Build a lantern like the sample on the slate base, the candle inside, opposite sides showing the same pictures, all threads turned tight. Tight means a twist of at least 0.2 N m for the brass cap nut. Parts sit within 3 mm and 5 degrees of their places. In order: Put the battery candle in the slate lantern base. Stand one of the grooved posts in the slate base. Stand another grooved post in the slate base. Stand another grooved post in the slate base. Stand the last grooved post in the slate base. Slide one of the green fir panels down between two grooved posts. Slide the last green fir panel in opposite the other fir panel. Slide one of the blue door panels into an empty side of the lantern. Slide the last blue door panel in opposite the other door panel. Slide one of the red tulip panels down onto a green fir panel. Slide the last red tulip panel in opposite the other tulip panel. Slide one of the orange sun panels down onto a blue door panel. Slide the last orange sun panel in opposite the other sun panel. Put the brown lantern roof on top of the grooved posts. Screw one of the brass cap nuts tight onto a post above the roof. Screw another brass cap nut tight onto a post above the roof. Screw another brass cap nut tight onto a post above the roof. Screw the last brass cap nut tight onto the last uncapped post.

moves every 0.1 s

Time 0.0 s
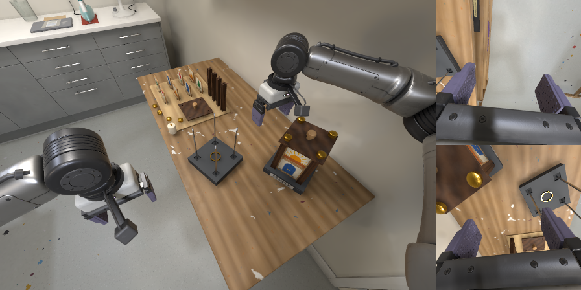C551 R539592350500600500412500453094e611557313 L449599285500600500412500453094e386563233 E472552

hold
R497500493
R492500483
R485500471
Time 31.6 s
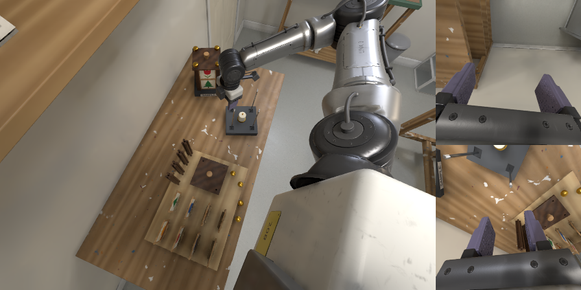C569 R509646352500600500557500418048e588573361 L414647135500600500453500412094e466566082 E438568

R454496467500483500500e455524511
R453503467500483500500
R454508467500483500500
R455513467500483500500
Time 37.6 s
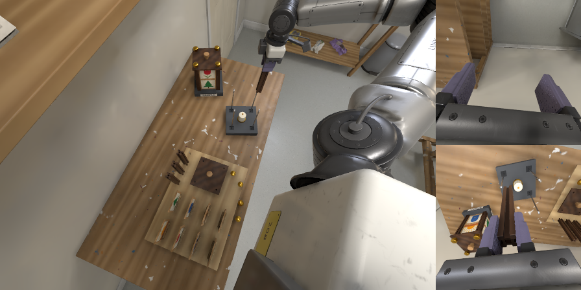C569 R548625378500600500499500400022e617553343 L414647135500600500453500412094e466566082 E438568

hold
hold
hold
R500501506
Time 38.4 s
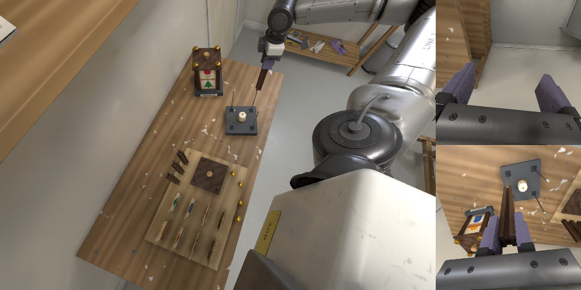C569 R548627383500600500499500400022e615554344 L414647135500600500453500412094e466566082 E438568

R500505502
R500505500
R500506500
hold
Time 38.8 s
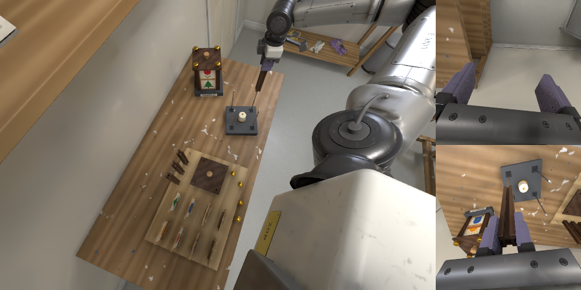C569 R548630383500600500499500400022e615554345 L414647135500600500453500412094e466566082 E438568

hold
hold
R501502502499501500500
R502505503499501501500
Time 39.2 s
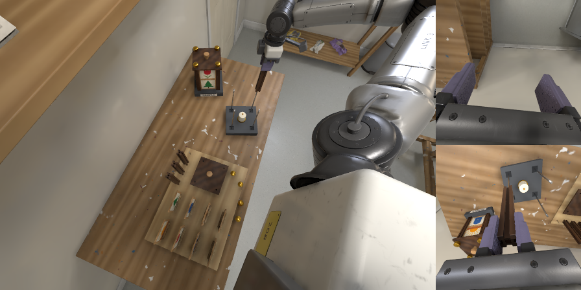C569 R548630383500600500498500400022e614554345 L414647135500600500453500412094e466566082 E438568

R502508502499501501500
R501510501e500506501
R499514499501500499500e496506504
R497518498502500498500e495505505
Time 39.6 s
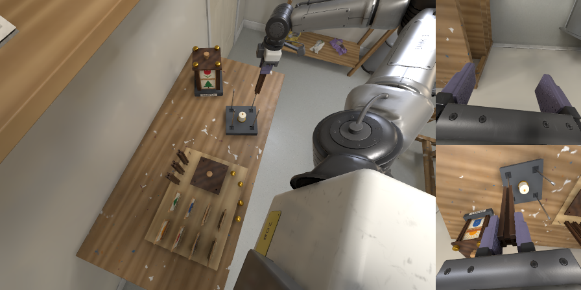C569 R548635383500600500498500400022e614556346 L414647135500600500453500412094e466566082 E438568

R498528498
R499537499
R500544500
R500547500
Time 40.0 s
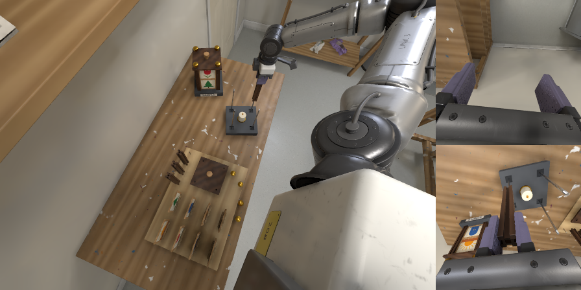C569 R548649383500600501497501400022e609559350 L414647135500600500453500412094e466566082 E438568

R500548500
R500545500
R500538500
R501530500
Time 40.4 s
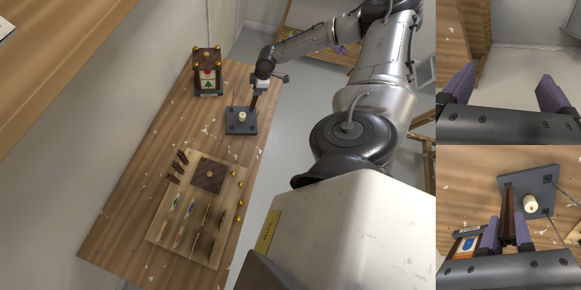C569 R548667383500600500497500400022e601566355 L414647135500600500453500412094e466566082 E438568

R501521500
R501516500
R501511501
R501508501
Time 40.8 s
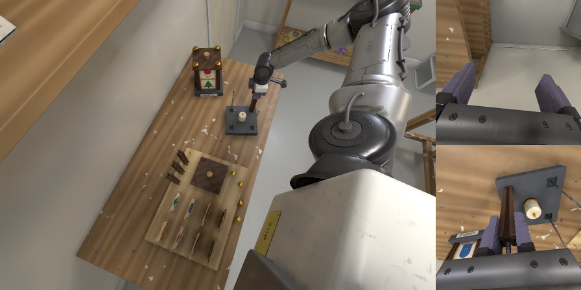C569 R548675383500600500497500400022e598569357 L414647135500600500453500412094e466566082 E438568

hold
hold
hold
R501501500500500500516
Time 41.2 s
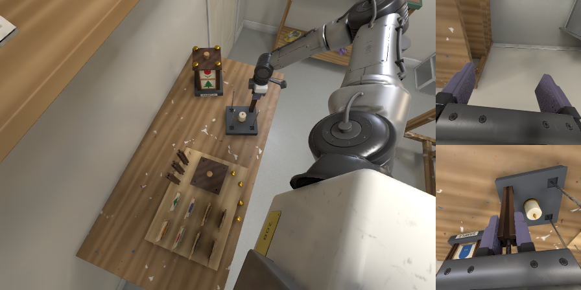C569 R548676383500600500497500400022e597570357 L414647135500600500453500412094e466566082 E438568

hold
hold
hold
hold
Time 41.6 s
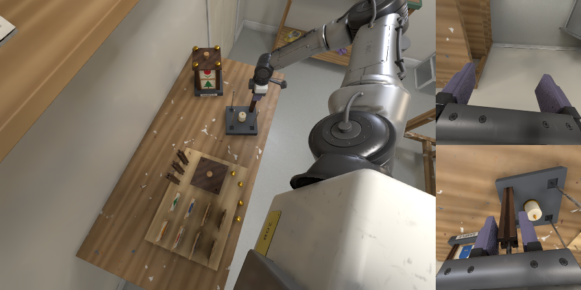C569 R548676383500600500497500400037e597570357 L414647135500600500453500412094e466566082 E438568

hold
hold
hold
hold
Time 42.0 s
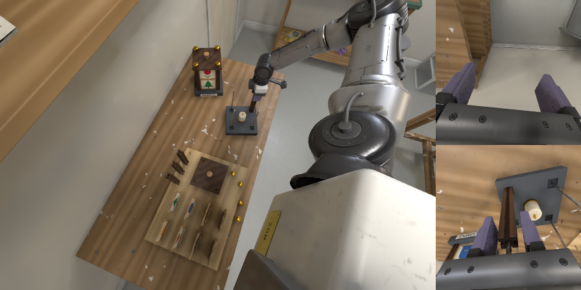C569 R548676383500600500497500400038e597570357 L414647135500600500453500412094e466566082 E438568

hold
hold
R499484499500496500511
R496468497500492500500
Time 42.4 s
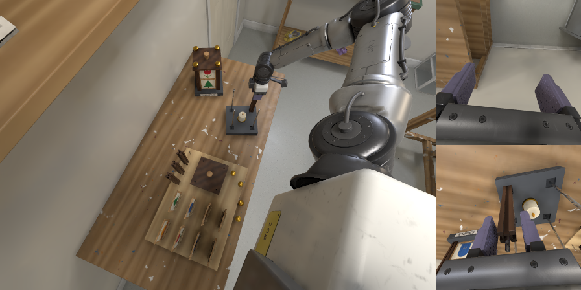C569 R548674383500600500499500400038e598569357 L414647135500600500453500412094e466566082 E438568

R491455493500488500500
R483452486500486500500
R475454478500484500500
R468461472500484500500
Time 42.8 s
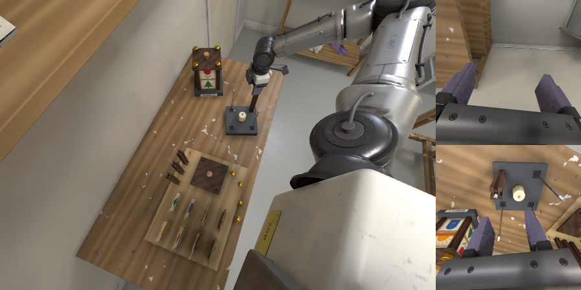C569 R540653376500600501522501402049e604562353 L414647135500600500453500412094e466566082 E438568

R462471468500484500500
R458479465499485500500
R456486462499485500500
R455491462500485500500
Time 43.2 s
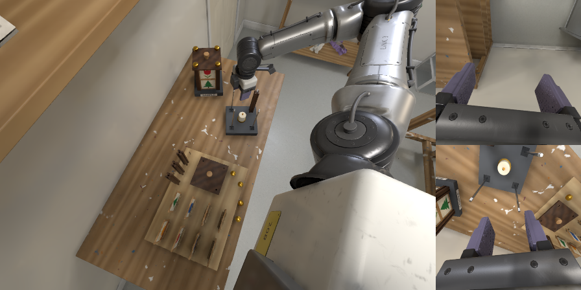C569 R523644362500600501542501409049e599565356 L414647135500600500453500412094e466566082 E438568

R455497461500484500500
R455500461499485500500
R455504461499485500500e454523515
R456506462500485500500
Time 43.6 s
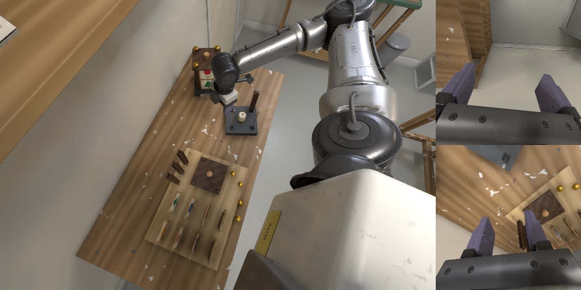C569 R506645348500600500559500419049e583575363 L414647135500600500453500412094e466566082 E438568

R456508463500484500500
R456511462500484500500
R456513462500485500500
R456515462500485500500
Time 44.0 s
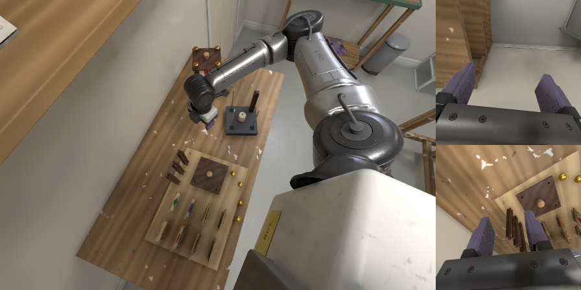C569 R486650330500600501577500436049e561586365 L414647135500600500453500412094e466566082 E438568

R457517463499485500500e443522494
R458519464499485501500
R460522465500485501500
R463526466500485500500
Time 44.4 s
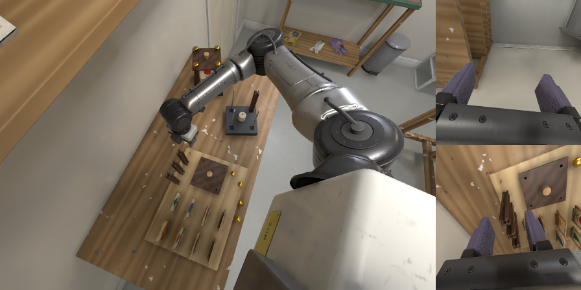C569 R469658315500600500589500455049e537595361 L414647135500600500453500412094e466566082 E438568

R470527473500487500500
R479523483500490500500
R491514493
R497505498500498501500
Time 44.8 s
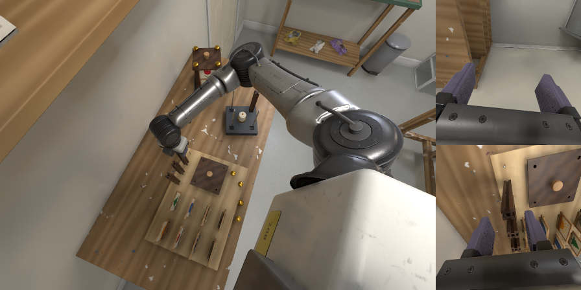C569 R461666309501600500594499466049e525602356 L414647135500600500453500412094e466566082 E438568

hold
hold
R500510500
R500520500
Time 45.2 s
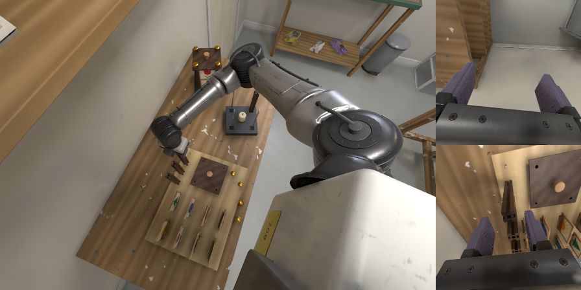C569 R461669309500600500594500466049e526602355 L414647135500600500453500412094e466566082 E438568

R501526500
R500525500
R500521500
R500515500
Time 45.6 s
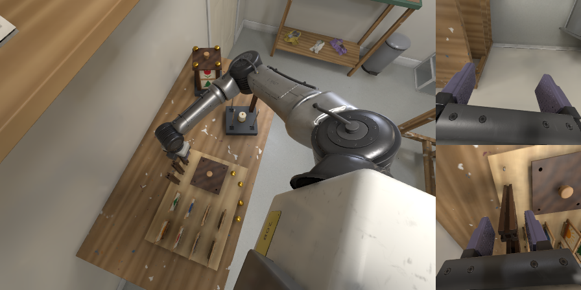C569 R461678309500600500594500466049e525607353 L414647135500600500453500412094e466566082 E438568

R500508501
hold
hold
R500499500500500500460
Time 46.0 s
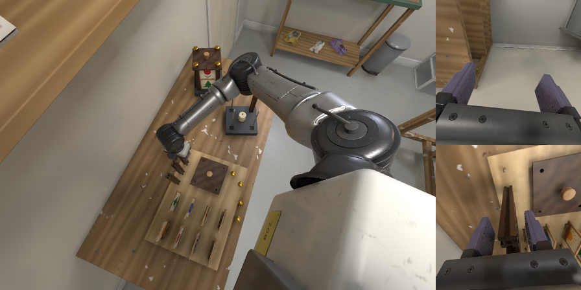C569 R461679309500600500594500466049e526608353 L414647135500600500453500412094e466566082 E438568

R500499500500500500460
R500500500500500500460
R500500500500500500460
R500500500500500500465
